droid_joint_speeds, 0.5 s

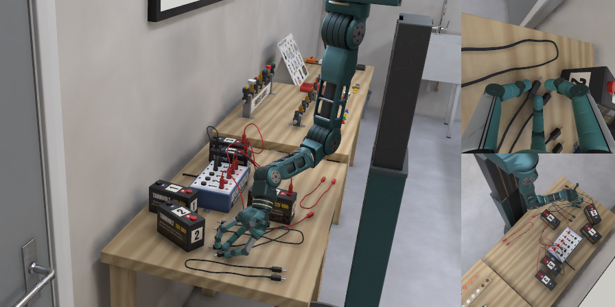R joints -61 -2 86 24 -53 69, 297 360 26, 59 33 -74, 75 -57 34, 27, tips 0 -22 152, 19 11 152, -19 11 153. Torso joints 791. Base. Camera -56 1632 888, 25 -89 -39, -95 -30 6

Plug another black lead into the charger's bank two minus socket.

[0.00, 0.03, -0.09, 0.02, 0.05, -0.04, 0.89, 0.000, 0.009, -0.004, -0.015, -0.008, -0.006, 0.017, -0.010, -0.006, 0.000, 0.000, 0.000, 0.000]
